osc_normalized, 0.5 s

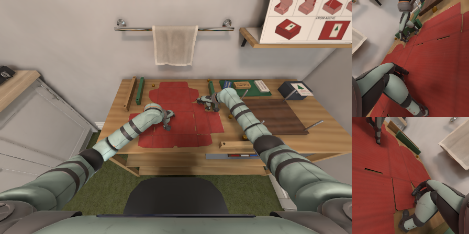R 605 -172 -1, 6 6 -100, 68 73 9, 26, tips 12 13 90, 13 66 91, 5 37 63. L 479 37 10, -1 1 -100, -85 52 1, 61, tips 12 9 102, 13 -91 103, 5 -37 63. Base. Head 0 50. Camera 109 0 583, 58 0 -82, 0 -100 0

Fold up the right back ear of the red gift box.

[-0.002, 0.056, 0.004, 0.009, -0.014, 0.002, 0.35, 0.024, 0.004, 0.000, 0.000, 0.000, 0.000, 0.000, 0.000, 0.000, 0.000, -0.003, 0.000, 0.000, 0.000, 0.000, -0.14, 0.000, 0.000, 0.000, 0.000, 0.000, 0.000, 0.000, 0.000, 0.000, 0.000, 0.000, 0.000, 0.000, 0.000]
